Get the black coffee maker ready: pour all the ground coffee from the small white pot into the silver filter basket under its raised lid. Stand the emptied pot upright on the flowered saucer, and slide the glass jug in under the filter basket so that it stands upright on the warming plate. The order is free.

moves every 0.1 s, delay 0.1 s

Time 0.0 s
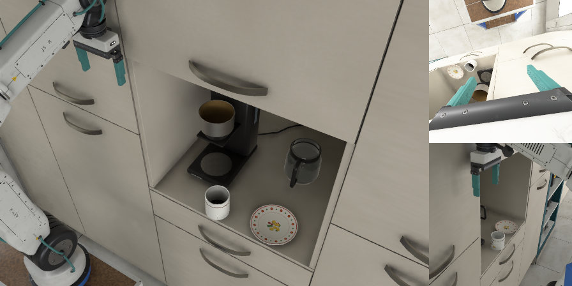C546 R429667476500600500415500553110

hold
R498499494504501500500
R495498485510503499500
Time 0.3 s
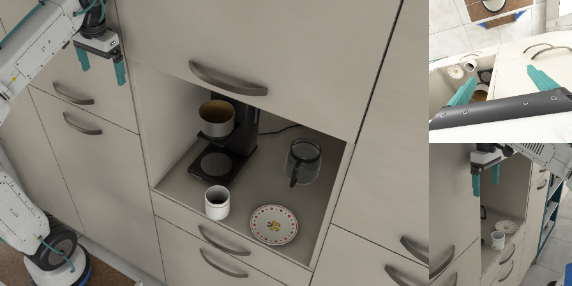C546 R429667476500600501415500553110

R494502475516507499500
R494512469520513502500
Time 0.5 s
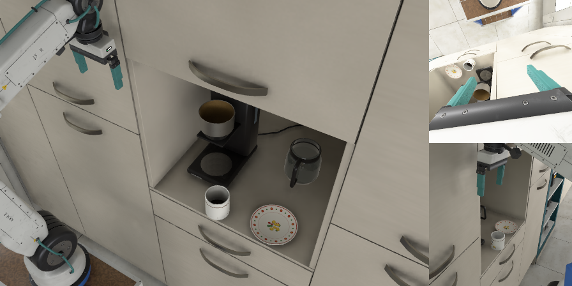C546 R427666471501599510417495555110

R501524471519519509500
R512536481515522517500
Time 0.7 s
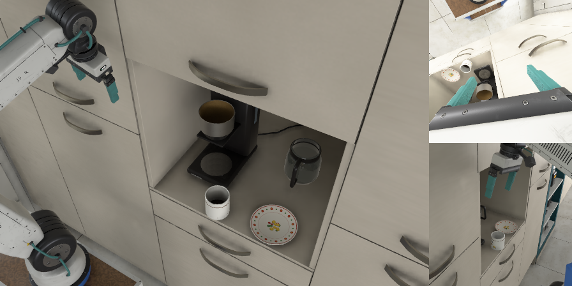C546 R426670464500597526424483563110

R523544489511523524500
R527543493508522527500
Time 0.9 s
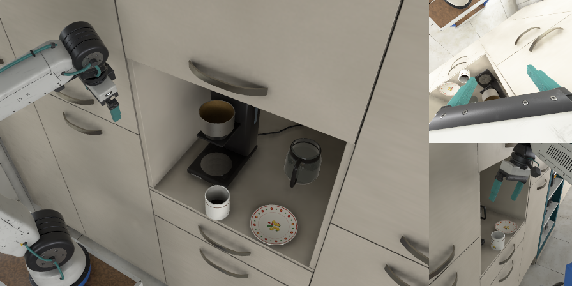C546 R429677462493594535436469570110

R531541495508521528500
R532538494508520528500
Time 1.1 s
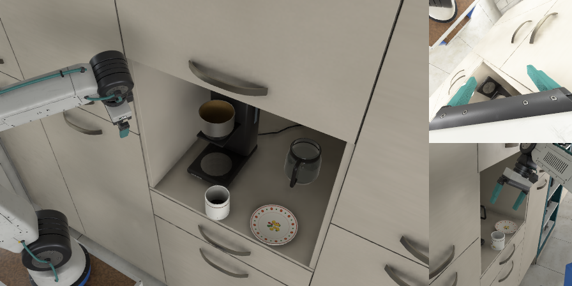C546 R436688460478586546462449577110

R534537494509519528500
R536536494510520528500
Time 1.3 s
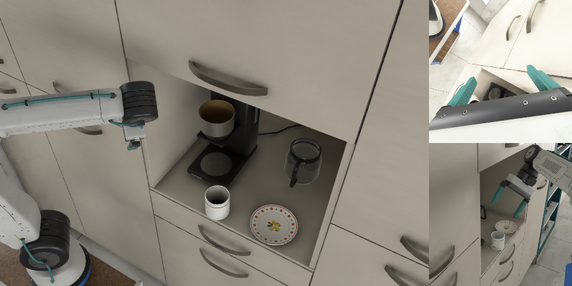C546 R443697458468577556486438577110

R536535494511521527500
R537535493512521526500
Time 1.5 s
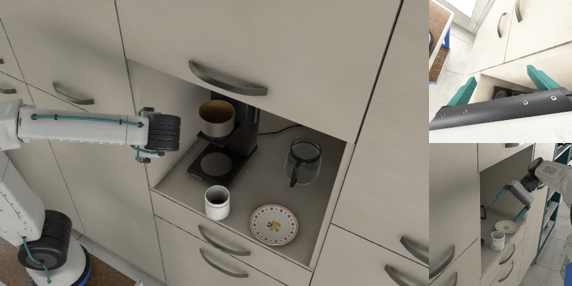C546 R452705457462564567512431572110

R538535493512522525500
R538536493512523524500
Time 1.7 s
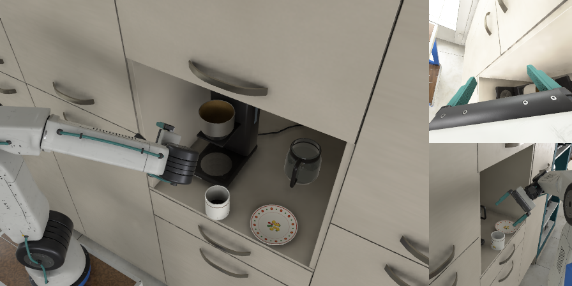C546 R460712455463549579537430561110

R538537493511524523500
R539540493509526523500
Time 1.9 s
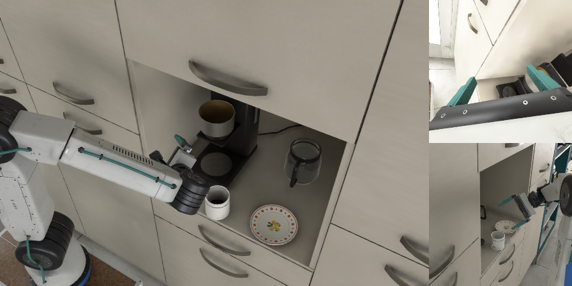C546 R468720454470535589560434546110

R537542493508527523500
R535544493506528522500
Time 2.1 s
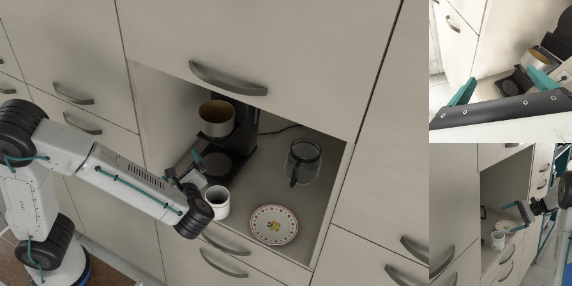C546 R475727452480526594574441532110

R533547492504528522500
R529549492502528522500
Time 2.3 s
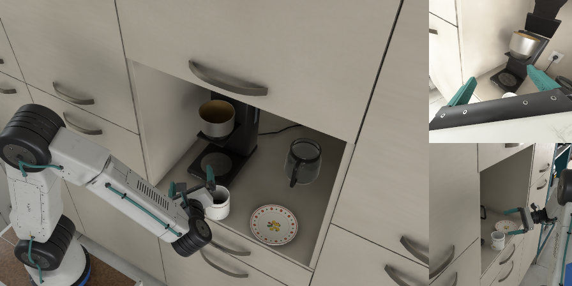C546 R485739450501518598590458507110

R524551491500528522500
R519551490498527522500
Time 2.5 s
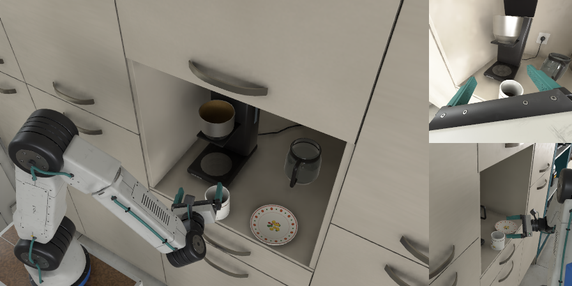C546 R491751448519517597596474486110

R513546490496524520500
R507538491496519516500
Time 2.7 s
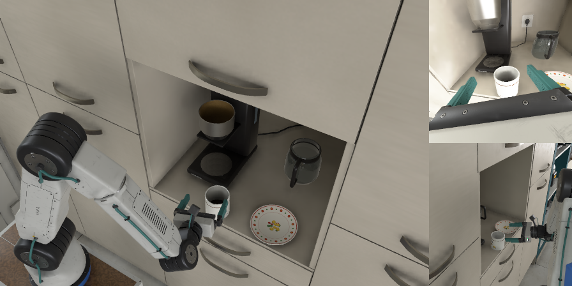C546 R495762446534523591594490468110

R502524494497512510500
R501510498
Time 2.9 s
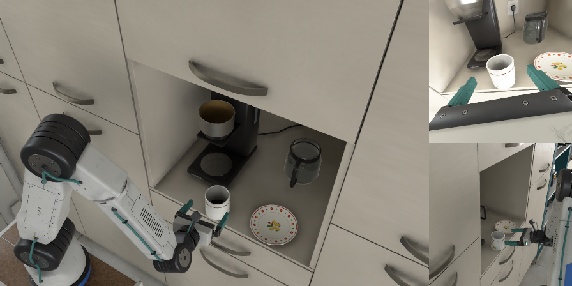C546 R496769444542529586590500456110

hold
R500500500499500500500
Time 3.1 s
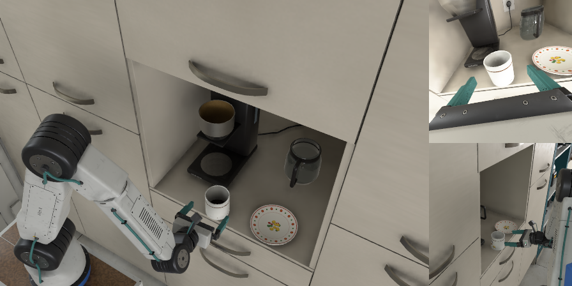C546 R496771443543530585589501454110

R499499500
hold
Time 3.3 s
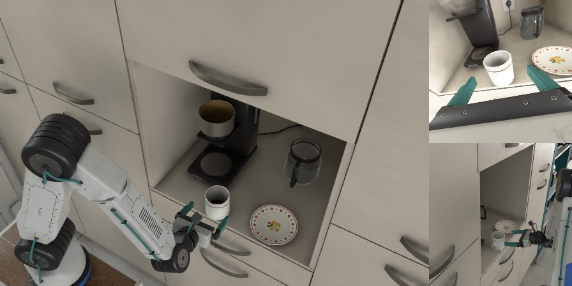C546 R496771443543531585589500454110

R502501506
R506504515
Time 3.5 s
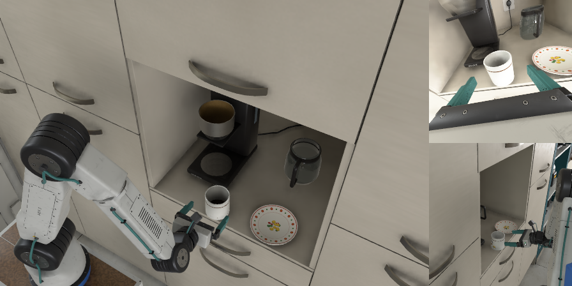C546 R496771444543531585589500454110

R509507523
R511509528
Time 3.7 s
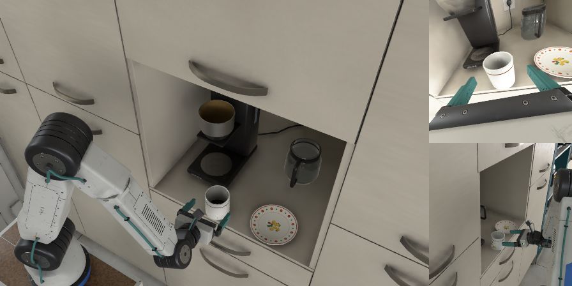C546 R497771446543531585589500454110

R513511529
R513512527
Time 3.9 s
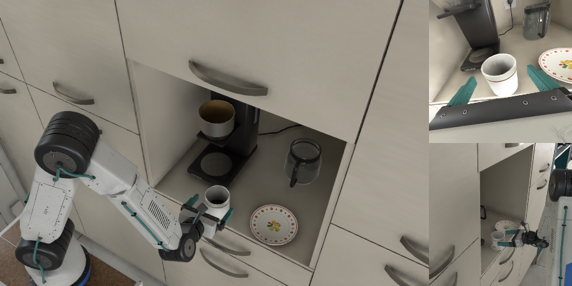C546 R500774454543531585589500454110

R511510523
R509508517
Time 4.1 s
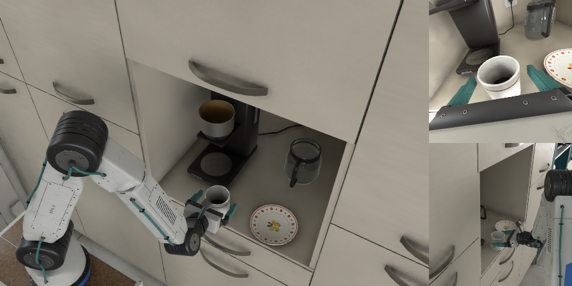C546 R503777460543531585589500454110

R505505510
hold
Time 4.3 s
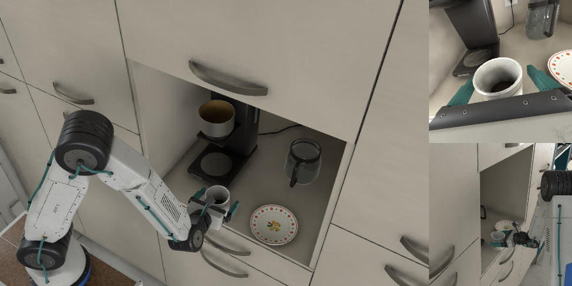C546 R505778463543531585589500454110

hold
R500500499500500500460
R500500500500500500460
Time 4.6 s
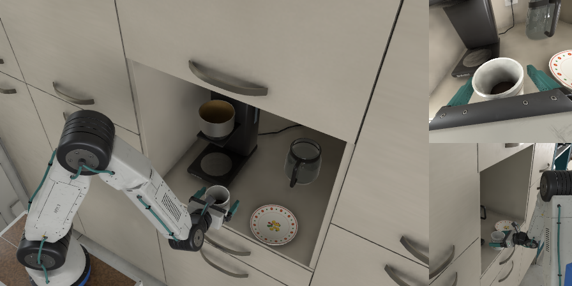C546 R505778464543531585589500454110

R500499500500500500460
R500499500500500500460
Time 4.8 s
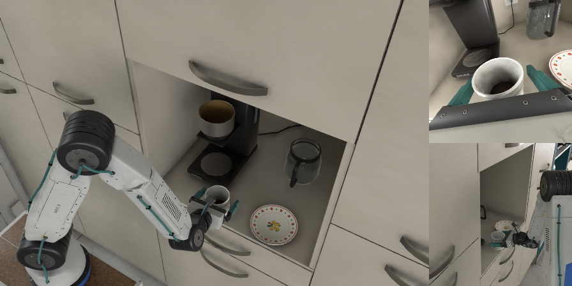C546 R505779464543531585589500454093

R500500500500500500460
R500500500500500500490
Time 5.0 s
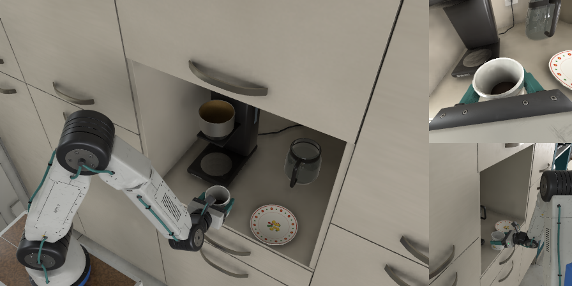C546 R505778464543531585589500454075

R500500500500500500490
R500500500500500500490
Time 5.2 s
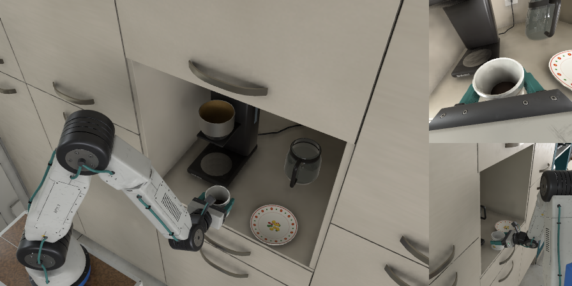C546 R505778464543531585589500454075

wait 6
R504486503
R509471506500500499500
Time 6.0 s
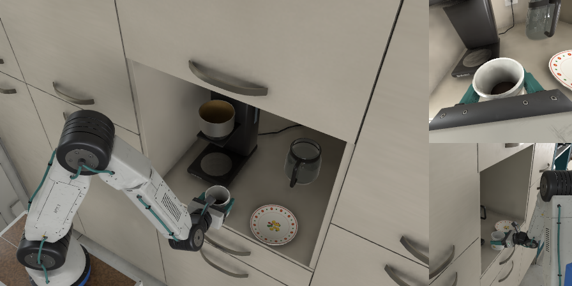C546 R505778464543531585589500454075

R511459509499499497500
R511453510498498496500
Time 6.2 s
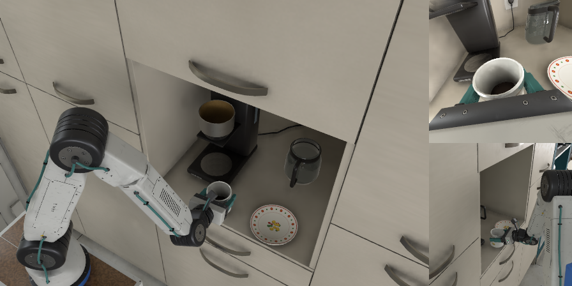C546 R507772465544531585589500454075

R510449509498498494500
R510449509498497492500
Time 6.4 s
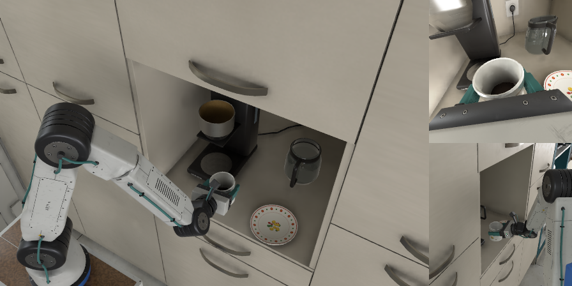C546 R510762467543531585590496456075

R510450509497496491500
R509449508497495491500
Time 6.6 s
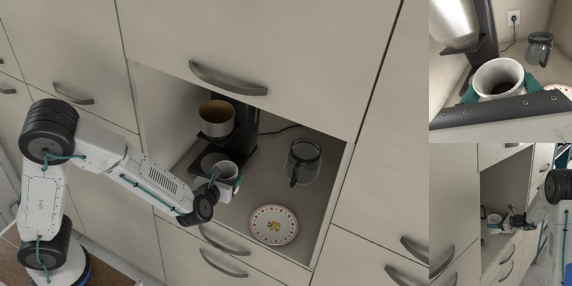C546 R512751469543530585590490458075

R508449508497495490500
R509450509497495490500
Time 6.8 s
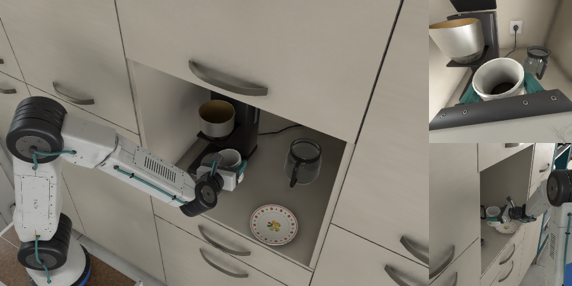C546 R514740471542530586591483462075

R509450510496495489500
R509451512495495487500
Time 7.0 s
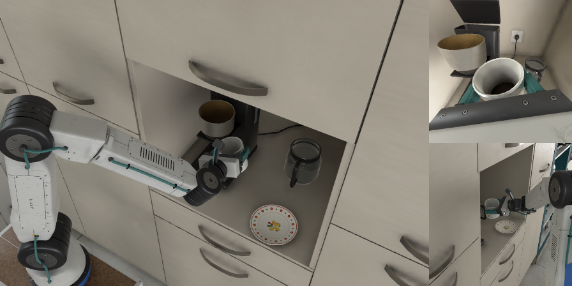C546 R516729473541529587591475466075

R508457519494496484500
R508466526493497480500
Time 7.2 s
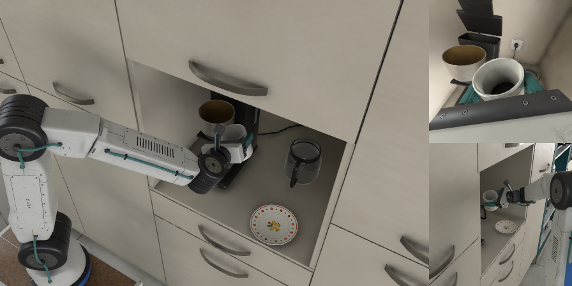C546 R518718476540529587589465470075

R507476530492498478500
R507486532492498478500
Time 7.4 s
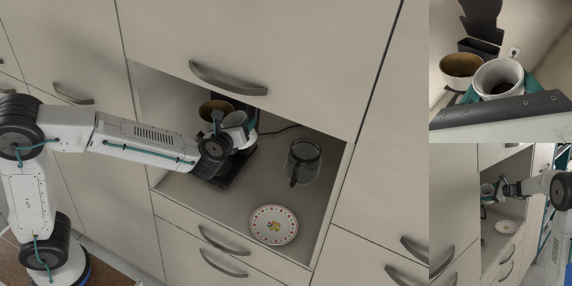C546 R520710481542527586583451475075

R506493533492499478500
R504497532492500479500
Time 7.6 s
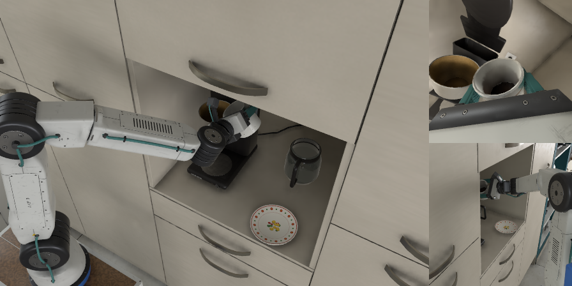C546 R521707489545526585574436480075

R503499527493500482500
R502500521495500486500
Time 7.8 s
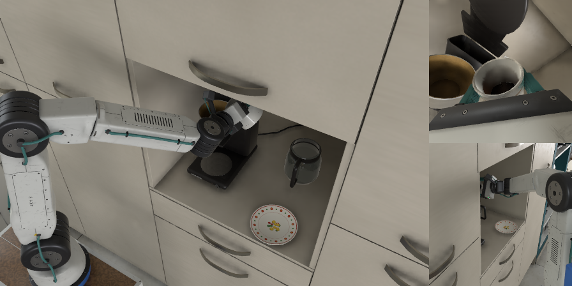C546 R522706496549523584563423485075

R501500511498500492500
hold
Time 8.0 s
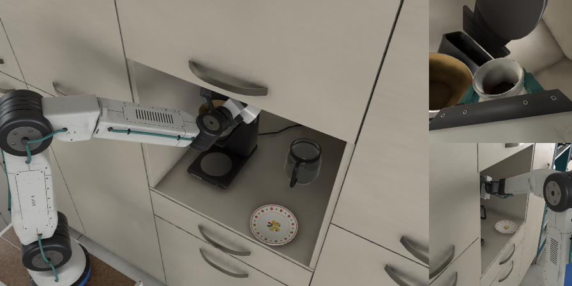C546 R523706501551521583554416488075

hold
hold
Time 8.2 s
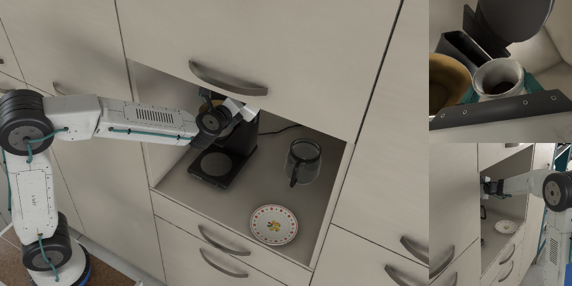C546 R523706502552520583552415488075

hold
hold
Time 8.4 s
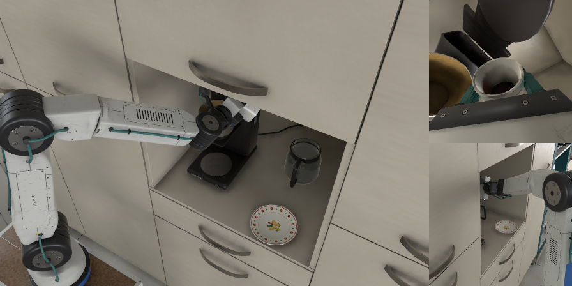C546 R523706501552520583552415488075

R498499502497499494500
R495498503494498488500
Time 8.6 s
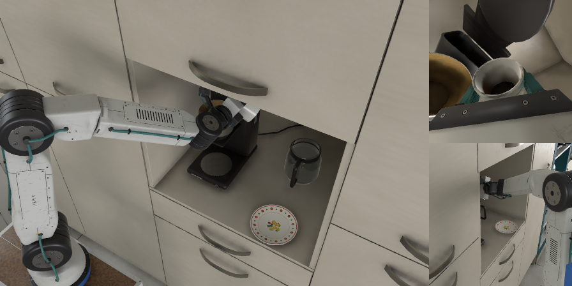C546 R523706501552520583552415488075

R492498505492497483500
R491498506491496479500
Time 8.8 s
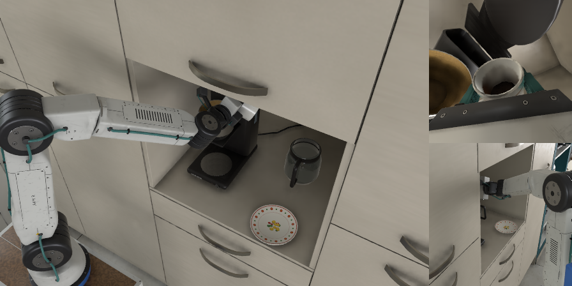C546 R522706502552520583544411493075

R491498506490496477500
R491498505489496477500
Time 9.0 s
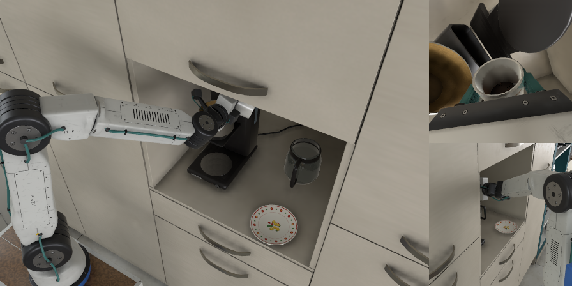C546 R520706504553517583530404501075

R490499505489496478500
R491499504490496478500
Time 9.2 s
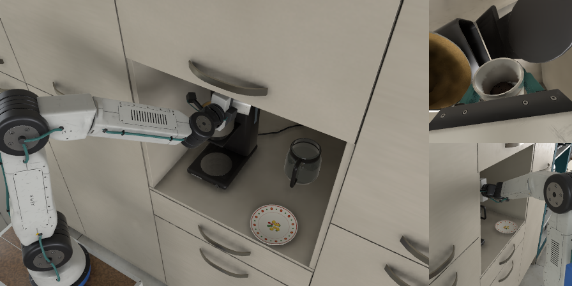C546 R518705505553515583512401510075

R491500503490497478500
R491501503490497479500
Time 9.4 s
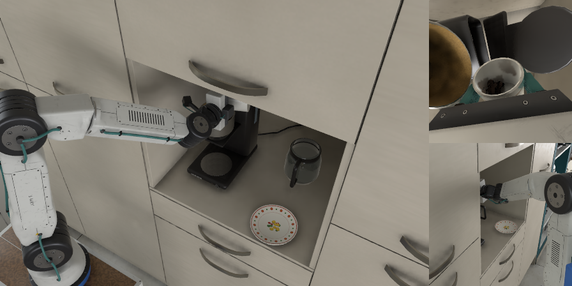C546 R516705506553513584495402518075

R491501503490497480500
R492501503490498480500
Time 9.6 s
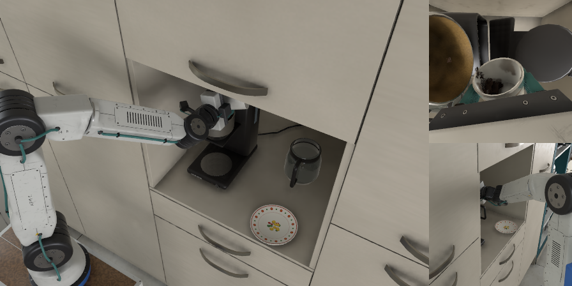C546 R514705507553511584479406525075

R492501502491498481500
R492501501491498482500
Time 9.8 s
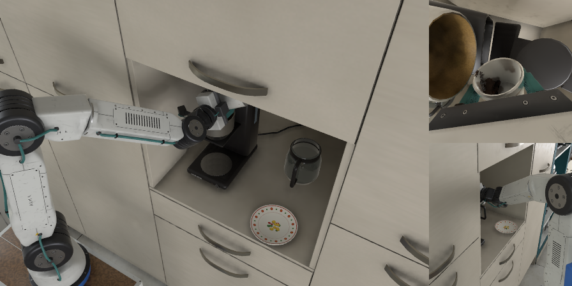C546 R513706507553509584465412532075

R493501501492499483500
R494501502492499484500
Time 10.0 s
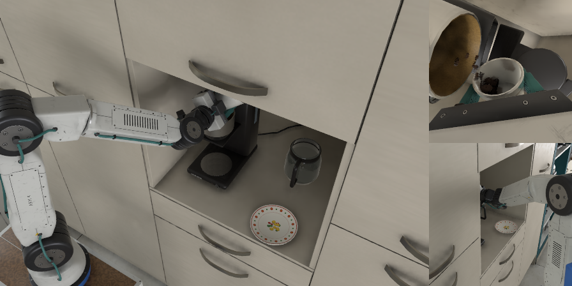C546 R511706507553507584452420537075

R494501501492499485500
R494501501493499485500
